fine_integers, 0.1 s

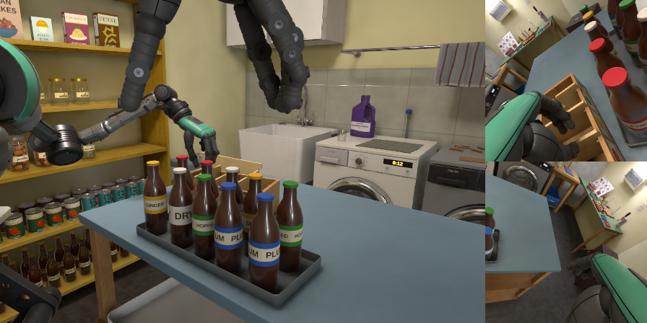R 399 -300 356, 0 0 -100, 100 0 0, 96, tips 15 -12 123, 21 106 124, 4 106 125, -13 107 122, -28 104 102. L 472 326 138, 6 -4 -100, -79 61 -8, 17, tips 15 -31 125, 23 -63 125, 7 -63 125, -10 -40 66, -21 -39 59. Base. Camera 359 -559 368, 25 94 -25, 97 -25 1
39942,-29984,35561,-22218,-22196,3,9600,1496,-1204,12306,2111,10565,12424,395,10632,12532,-1254,10668,12163,-2814,10436,10223,47231,32559,13752,-13599,27871,-1036,1746,1521,-3052,12459,2335,-6281,12530,662,-6316,12548,-977,-4021,6575,-2094,-3898,5946,0,0,0

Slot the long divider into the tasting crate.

39943,-29964,35559,-22219,-22197,0,9600,1492,-1200,12307,2112,10562,12425,393,10631,12533,-1256,10666,12164,-2815,10434,10224,47515,33248,14021,-14219,27592,-1000,1924,1521,-2952,12459,2322,-6332,12536,662,-6416,12548,-985,-4025,6531,-2062,-3903,5951,14,9,0
